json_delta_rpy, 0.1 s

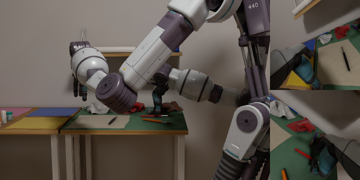R 571 -153 785, 0 -1 -100, 70 -71 0, 13, tips 24 35 133, 26 82 135, 8 55 93. L 706 245 913, 1 0 -100, -89 46 -1, 119, tips 21 13 152, 30 -130 154, 6 -130 154. Base. Camera -784 1398 1202, 69 -71 -14, -72 -70 -1

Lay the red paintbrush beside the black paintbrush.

{"right": {"position": {"x": 0.0, "y": 1.1, "z": -2.9}}}
